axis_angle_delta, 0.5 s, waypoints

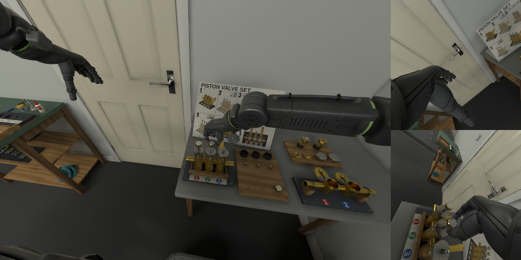R 473 5 190, 0 0 -100, 49 87 0, 11, tips 13 23 104, 13 55 105, 6 38 52, -9 35 47, -18 35 43. L 445 369 386, 0 0 -100, -100 0 0, 81, tips 13 10 103, 18 -89 104, 3 -90 105, -11 -90 102, -24 -88 86. Base. Camera 135 14 562, 72 11 -68, 15 -99 0

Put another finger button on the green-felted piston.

right position: 0.0 -0.2 0.0; rotation: -0.14 -0.35 -0.93 0.1; gripper: 0.0; thumb: 0.1 1.0 -0.3; index: 0.2 -1.1 -0.3; middle: 0.0 0.0 0.0; ring: 0.0 0.0 0.0; little: 0.0 0.0 0.0
left rotation: 0.05 -1.00 0.03 0.1
base: 0.0 0.0 0.0
